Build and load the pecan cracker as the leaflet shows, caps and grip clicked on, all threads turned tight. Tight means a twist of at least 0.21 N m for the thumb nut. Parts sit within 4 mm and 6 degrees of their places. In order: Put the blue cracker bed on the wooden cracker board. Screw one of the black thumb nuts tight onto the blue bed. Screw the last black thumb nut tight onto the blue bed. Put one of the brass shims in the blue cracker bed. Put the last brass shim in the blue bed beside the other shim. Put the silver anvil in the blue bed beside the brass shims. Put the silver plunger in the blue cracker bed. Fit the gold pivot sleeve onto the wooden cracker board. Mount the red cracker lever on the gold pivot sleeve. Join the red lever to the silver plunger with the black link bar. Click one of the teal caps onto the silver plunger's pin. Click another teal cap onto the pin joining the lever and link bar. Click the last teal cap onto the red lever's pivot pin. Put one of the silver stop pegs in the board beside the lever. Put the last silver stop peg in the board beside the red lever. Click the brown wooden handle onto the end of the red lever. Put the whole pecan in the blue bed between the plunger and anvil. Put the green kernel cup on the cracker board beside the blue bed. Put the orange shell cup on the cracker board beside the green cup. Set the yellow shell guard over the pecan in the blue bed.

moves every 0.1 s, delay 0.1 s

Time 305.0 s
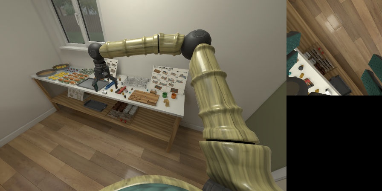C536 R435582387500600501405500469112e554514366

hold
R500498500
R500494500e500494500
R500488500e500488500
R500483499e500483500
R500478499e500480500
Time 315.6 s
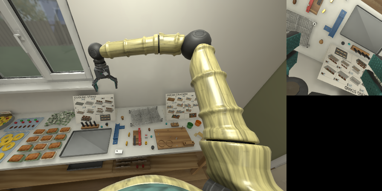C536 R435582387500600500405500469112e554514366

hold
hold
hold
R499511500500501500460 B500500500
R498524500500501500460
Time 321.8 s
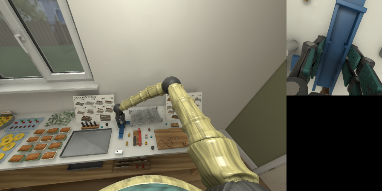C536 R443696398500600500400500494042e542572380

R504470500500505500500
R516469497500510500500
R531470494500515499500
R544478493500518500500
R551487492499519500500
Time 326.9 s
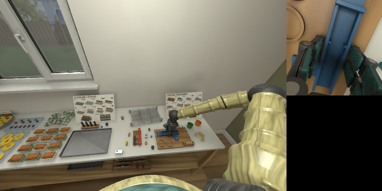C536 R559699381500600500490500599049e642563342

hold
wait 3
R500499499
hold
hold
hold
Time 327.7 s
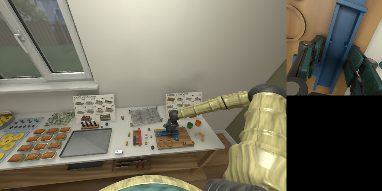C536 R559699381500600500490500599049e642563342

R499489500500500500503
R498477500500499500500
R489468502501495500500
R477466503500490500500
R462473507500488499500e478486520
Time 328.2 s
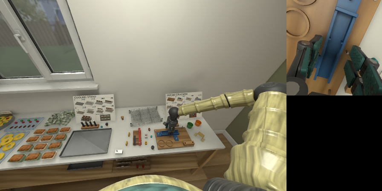C536 R554686382499600501482499598052e642558340

R452483509500487499500
R446491510499487500500
R446496511500487500500
R446499510500487501500
R446500510500486501500
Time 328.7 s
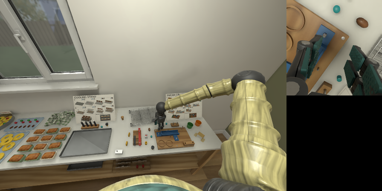C536 R527682387500600500459500591052e619552359

R446500510500486500500e451501528
R446500510500487500500
R446500510500487501500
R446500510500487501500
R446501510501487501500
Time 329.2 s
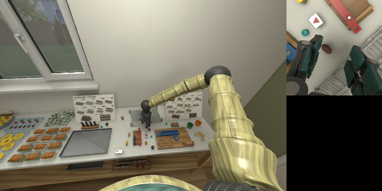C536 R497682392501600500437501577052e591552372

R446500511501487501500
R446500510500487501500
R447501510500487500500
R447500510501486500500
R447500510501487501500
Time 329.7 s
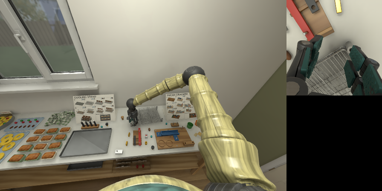C536 R470683397501600500421501561052e570555378

R446500510500487501500
R447501510500487500500
R447501511501487501500
R446501510501487501500
R447500510501487500500
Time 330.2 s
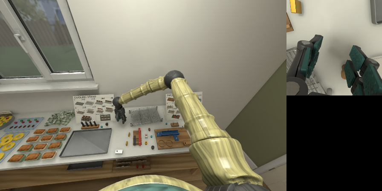C536 R441683403500600499408500539052e544562380

R447501510501487500500
R447503511501487501500
R448506510501487501500
R450511510501487501500
R456516509501488500500
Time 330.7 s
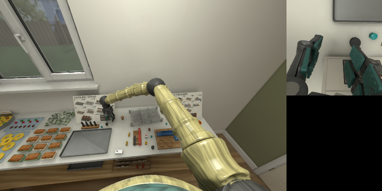C536 R408686408500600499401500512052e512576375

R471519506501491500500
R487518503501494501500
R498510502501497501500
R501503501
hold
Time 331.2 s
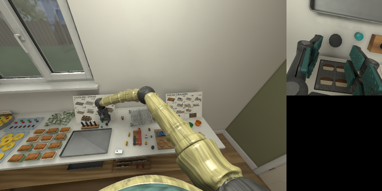C536 R400692410500600499400500502052e503585371

hold
R500505497501500500487
R501511493
R501516491
R500518493
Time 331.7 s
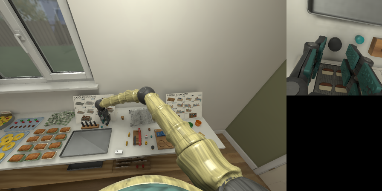C536 R400696408500600500400500502039e503585371

R500516495
R500511498
R500504500
R500501500
R500500500500500500479
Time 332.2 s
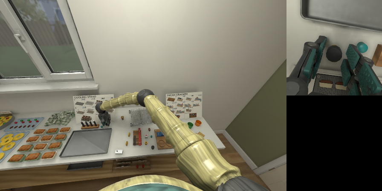C536 R400702406500600500400500502039e502590371

hold
hold
hold
hold
hold
R500490500500500500504
